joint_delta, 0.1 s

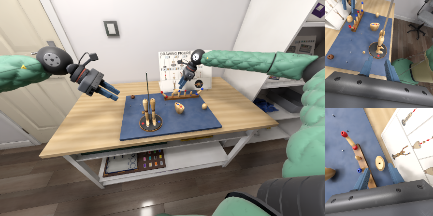R joints 105 64 -107 102 -70 65 -37, 791 -358 93, 14 39 -91, 94 -34 0, 52. L joints 96 54 -84 126 -60 55 -31, 586 48 218, -9 -71 -70, -99 14 -2, 35. Torso joints 458. Camera 142 -26 486, 73 -22 -65, -29 -96 0

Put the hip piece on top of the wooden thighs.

R491494498498489488508500 L500500500501500500501500
